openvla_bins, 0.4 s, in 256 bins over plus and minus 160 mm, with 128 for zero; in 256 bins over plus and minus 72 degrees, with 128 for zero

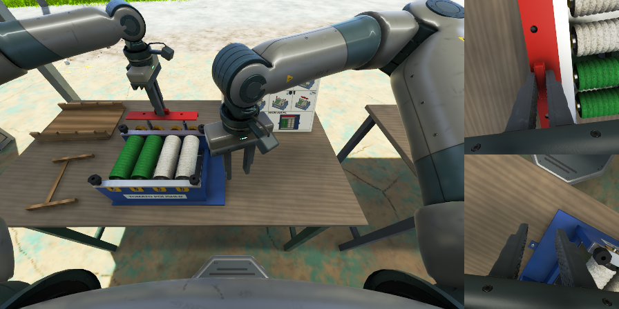R 14 44 455, 0 61 79, -94 27 -20, 40. L -252 -157 608, -1 61 79, 0 79 -61, 13. Base. Head 0 52. Camera 570, 0 -61 -79

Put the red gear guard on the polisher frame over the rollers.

128 128 128 128 128 128 79 128 131 132 128 128 128 0 128 128 128 128 128
